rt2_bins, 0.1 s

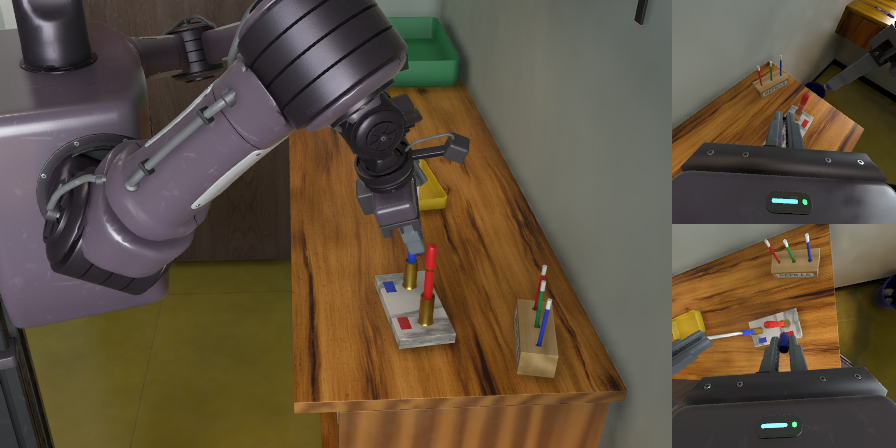R 448 -103 191, 39 13 -91, -32 -91 -27, 13. L 505 20 205, 28 -71 -65, -93 -36 0, 5. Base. Camera 56 -864 740, 30 80 -53, 94 -34 1

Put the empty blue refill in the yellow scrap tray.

0 128 128 128 128 128 128 255 132 136 132 140 124 126 241 128 128 128
